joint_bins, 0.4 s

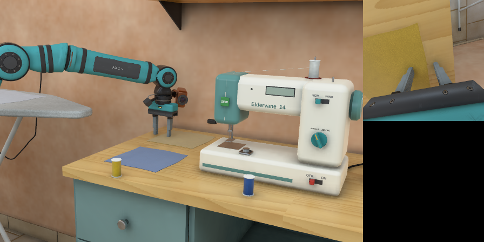R joints -7 40 62 1 79 -37, 1012 126 14, -2 2 -100, -70 72 2, 50. Camera 611 -1406 420, 29 93 -22, 96 -30 2

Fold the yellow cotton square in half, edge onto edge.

118 114 154 118 109 138 116
